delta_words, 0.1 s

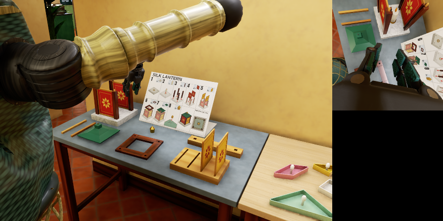R -178 466 1299, -24 88 40, 85 0 53, 40. Base. Camera 718, 0 41 91, 100 0 0

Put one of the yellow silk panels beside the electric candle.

R right 40 down 4 near 36 cw 7 open 3 B500500500
